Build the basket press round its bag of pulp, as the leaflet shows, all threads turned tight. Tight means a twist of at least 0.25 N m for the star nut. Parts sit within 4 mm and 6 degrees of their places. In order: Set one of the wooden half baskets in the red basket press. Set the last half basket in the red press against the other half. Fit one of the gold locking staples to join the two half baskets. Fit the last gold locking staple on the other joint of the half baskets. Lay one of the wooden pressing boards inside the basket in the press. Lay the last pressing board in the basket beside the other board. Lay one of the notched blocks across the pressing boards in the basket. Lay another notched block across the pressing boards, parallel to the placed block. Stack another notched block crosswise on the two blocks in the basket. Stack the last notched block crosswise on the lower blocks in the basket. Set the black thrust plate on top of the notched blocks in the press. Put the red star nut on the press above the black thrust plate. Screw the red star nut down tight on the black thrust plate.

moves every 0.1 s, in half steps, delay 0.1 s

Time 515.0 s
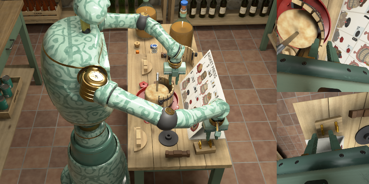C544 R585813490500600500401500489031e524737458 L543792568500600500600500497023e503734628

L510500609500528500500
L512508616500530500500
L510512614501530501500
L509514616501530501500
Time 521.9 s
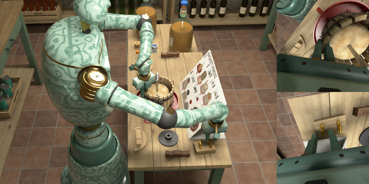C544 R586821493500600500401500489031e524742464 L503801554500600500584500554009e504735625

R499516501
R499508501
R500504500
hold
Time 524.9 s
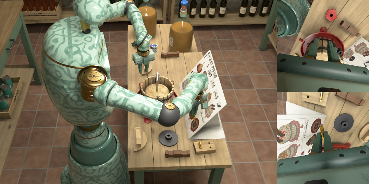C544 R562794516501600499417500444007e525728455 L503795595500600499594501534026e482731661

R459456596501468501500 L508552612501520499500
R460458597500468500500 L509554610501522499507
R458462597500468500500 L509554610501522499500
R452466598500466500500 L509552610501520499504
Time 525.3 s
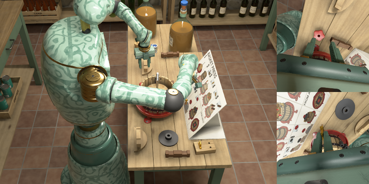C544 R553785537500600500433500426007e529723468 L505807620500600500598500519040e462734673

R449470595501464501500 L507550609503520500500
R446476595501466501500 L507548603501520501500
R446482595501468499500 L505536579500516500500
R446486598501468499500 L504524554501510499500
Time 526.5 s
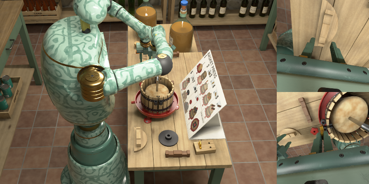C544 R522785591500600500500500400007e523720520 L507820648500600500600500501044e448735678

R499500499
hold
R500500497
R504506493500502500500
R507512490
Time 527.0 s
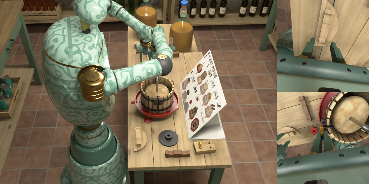C544 R522786591500600500501500400007e523721519 L507820648500600500600500501044e449735678

R505512494500502500500
R501512499
R500518500
R500522500
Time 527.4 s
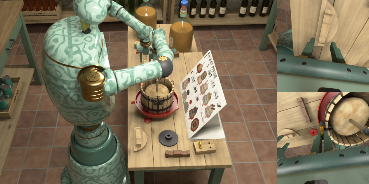C544 R523788590500600500500500400007e523723519 L508820648500600500600500501044e449735678

R499522499
R499520499
R500516500
R500510500
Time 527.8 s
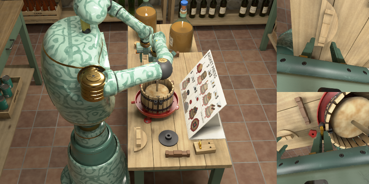C544 R523793589500600500500500400007e523726519 L508820648500600500600500501044e449735678

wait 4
R499500499
hold
hold
R499500499500500500512
hold
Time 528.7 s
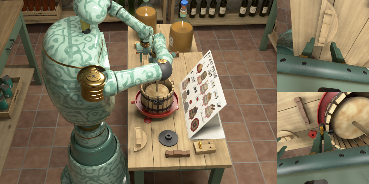C544 R523795590500600500500500400007e523727519 L507820648500600500600500501044e449735678

hold
hold
R500488500
R499470501
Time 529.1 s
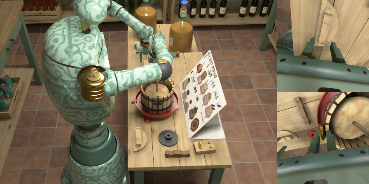C544 R523795589500600500500500400019e523727519 L507820648500600500600500501044e449735678

R503464491500504500500
R515474470500510500500
R531488444500520500500
R546496417500530500500
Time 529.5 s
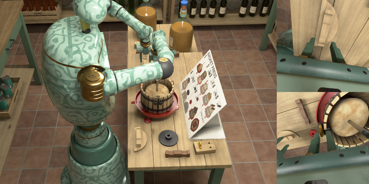C544 R524789587500600500496500400019e524723516 L507820648500600500600500501044e449735678

R554502399500536500500
R555506395500540500500
R555510395499542501500
R553516394499544501500
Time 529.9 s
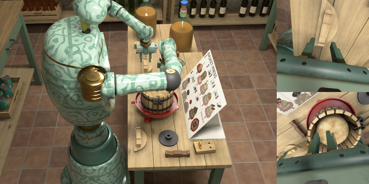C544 R535789567500600501471501404019e530723496 L508820648500600500600500501044e449735678

R552522392499546501500
R551526394497546500500
R551530394499546499504
R549532398500544500500
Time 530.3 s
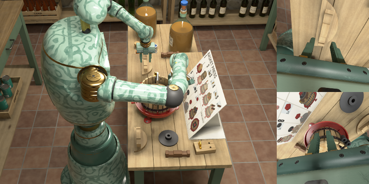C544 R547794543500600500440500420019e530726475 L508820648500600500600500501044e448735678

R549534398500544500503
R549536398500544500500
R548536400499544501503
R549536398497544500500
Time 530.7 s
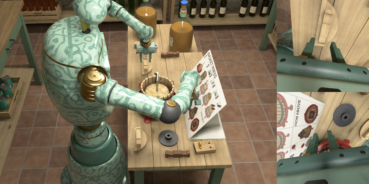C544 R558801521500600501417500445025e525731458 L508820648500600500600500501044e448735678

R549536398499544499500
R548534402500544500500
R541530412500538500500
R531524435499528499500
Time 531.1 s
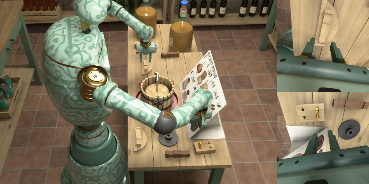C544 R569809499499600500403499476028e521735449 L507820648500600500600500501044e449735678

R520512461499518499500
R508504486
hold
hold
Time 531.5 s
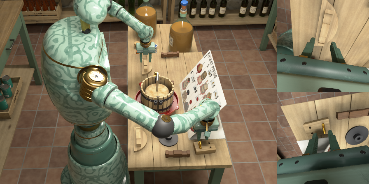C544 R574813489499600500400499490028e519736448 L508820648500600500600500501044e449735678

hold
hold
R499498501
hold
R499498501
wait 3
R497514506
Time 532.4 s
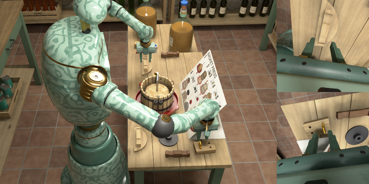C544 R573813490500600500401500490028e519736448 L508820648500600500600500501044e449735678

R495530509
R495544509
R497548506501498499500
R497540503
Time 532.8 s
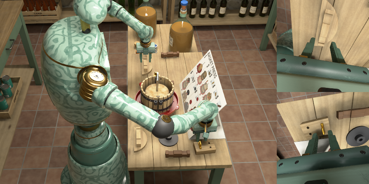C544 R573819491500600500401500490028e519740450 L507820648500600500600500501044e449735678

R499528501
R500516500
R500508500499500499472
hold
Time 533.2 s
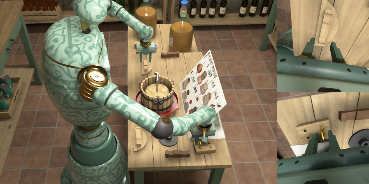C544 R573826491500600500401500489028e519743452 L508820648500600500600500501044e449735678

R497500500500500500500
R499500499
R500496500
R501478499
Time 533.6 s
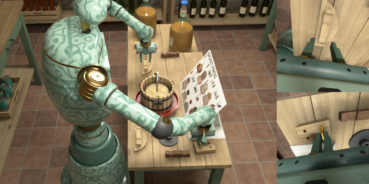C544 R573826492500600500401500489007e519744452 L507820648500600500600500501044e449735678

R500458500
R493446504500496500500
R482442513500486500500
R463446534500468500500
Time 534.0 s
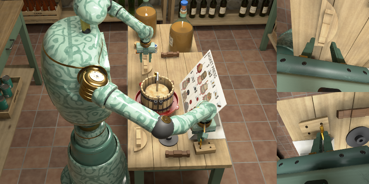C544 R572817492501600500401501486007e519740449 L508820648500600500600500501044e449735678

R442452555500452500500
R433456566499444501500
R430456566500442503500
R430452566501442501500
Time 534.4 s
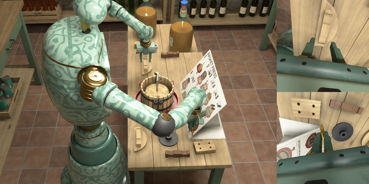C544 R560807504501600500412501452007e520734447 L507820648500600500600500501044e449735678

R431452564500442500500
R430452566499442501500
R431454567500442503500
R430454569501440501500
